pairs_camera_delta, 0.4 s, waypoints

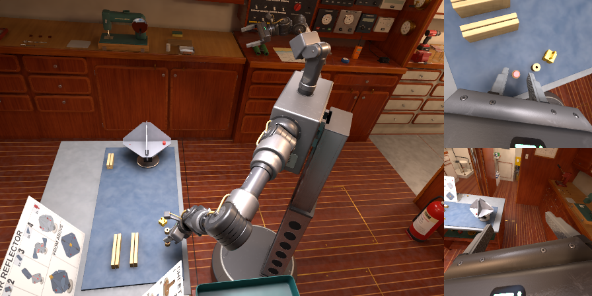R 130 -596 1656, -97 25 6, -20 -87 45, 110. L -217 360 1267, -58 49 65, 35 -57 74, 39. Base. Camera 2018, 13 -75 -64

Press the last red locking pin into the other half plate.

R: position x=+0 y=+0 z=+0 | L: position x=-9 y=+16 z=+16 rotation rx=+0.1 ry=-0.2 rz=-0.1 grip=-8 | base forward=+0 left=+0 turn_left=+0.0
